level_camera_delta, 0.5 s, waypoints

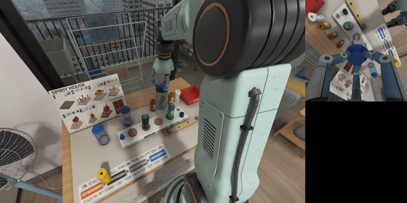R 48 391 505, 0 100 0, -61 0 -79, 32, tips 0 -23 146, 22 13 146, -20 12 146. Base. Camera 749, 0 71 70, 100 0 0

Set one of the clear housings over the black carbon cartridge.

R415511458500403500486t500520491i475485486m525484484 B499500500
